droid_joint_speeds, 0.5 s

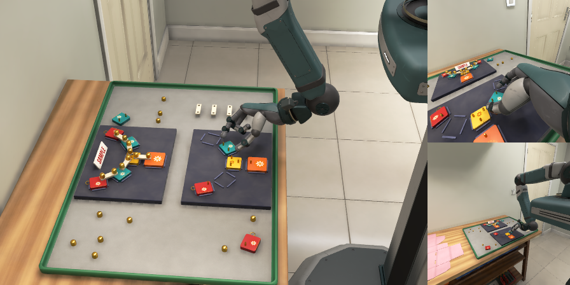R joints 3 86 125 -92 64, 452 13 55, 59 50 -63, 65 -76 1, 26, tips 15 18 125, 15 76 126, 6 44 71. Torso joints 875. Base. Camera 392 1045 945, 8 -75 -66, -100 -10 -1

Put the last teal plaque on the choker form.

[0.04, -0.16, -0.01, 0.24, -0.10, 0.79, 0.000, 0.011, -0.001, 0.001, -0.013, -0.003, 0.000, 0.000, 0.000, 0.000, 0.000, 0.000, 0.000]
